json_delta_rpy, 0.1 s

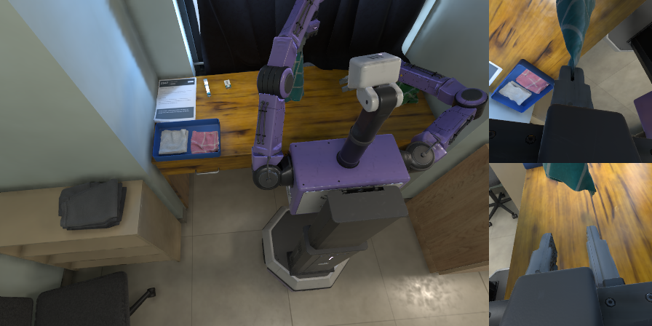R 532 -162 201, 0 93 -37, 100 -1 -1, 36. L 524 75 438, -6 12 -99, -85 -52 -1, 2. Base. Camera -342 318 1179, 47 0 -88, -8 -100 -4

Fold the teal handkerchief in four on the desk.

{"right": {"position": {"x": -0.4, "y": 1.3, "z": -0.1}}, "left": {"position": {"x": -1.1, "y": 0.6, "z": -0.6}, "rotation": {"roll": -0.4, "pitch": -0.4, "yaw": 4.0}, "grip": 0.00}}
